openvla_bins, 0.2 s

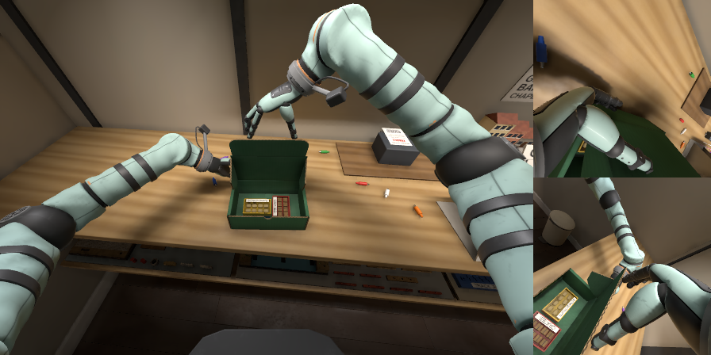R 12 -96 426, -1 63 77, -100 -5 3, 81, tips 13 -10 103, 18 89 104, 4 89 105. L -59 -20 581, 99 12 -7, -1 -44 -90, 81, tips 12 10 103, 18 -87 105, 3 -89 106. Base. Head 0 39. Camera 1362, 0 -68 -73

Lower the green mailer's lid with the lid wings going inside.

124 132 136 128 128 128 254 128 128 128 128 128 128 128 128 128 128 128 128 128 128 128 254 128 128 128 128 128 128 128 128 128 128 128 128 128 128
